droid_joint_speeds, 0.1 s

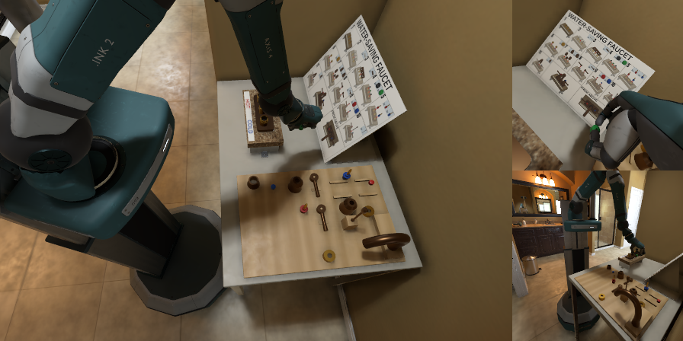R joints -42 43 120 -22 16, 433 362 150, -8 15 -99, 88 48 0, 4, tips 18 33 107, 18 59 108, 6 44 65. Torso joints 818. Base. Camera 408 -140 772, -10 46 -88, 97 26 2

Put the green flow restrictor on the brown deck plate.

[-0.43, 0.03, 0.13, -0.13, -0.06, 0.99, 0.000, 0.000, 0.000, 0.000, 0.000, 0.000, 0.000, 0.000, 0.000, 0.000, 0.000, 0.000, 0.00]
